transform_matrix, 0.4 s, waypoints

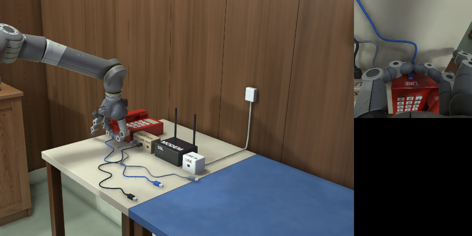R 756 164 806, 10 11 -99, 3 99 12, 0, tips 0 -12 158, 30 99 174, 0 8 161, -30 99 174. Base. Camera -274 -1014 1409, 73 61 -31, 65 -76 3
matrix: -0.994 0.031 0.105 0.756 0.042 0.993 0.112 0.164 -0.100 0.116 -0.988 0.806; gripper: 0.000; thumb: 0.000 -0.012 0.158; index: 0.030 0.099 0.174; middle: 0.000 0.008 0.161; ring: -0.030 0.099 0.174
base: 0.000 0.000 0.000

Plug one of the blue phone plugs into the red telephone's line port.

matrix: -0.994 0.003 0.105 0.769 0.015 0.994 0.107 0.162 -0.104 0.108 -0.989 0.808; thumb: 0.000 0.003 0.148; index: 0.030 0.095 0.176; middle: 0.000 -0.018 0.142; ring: -0.030 0.095 0.176
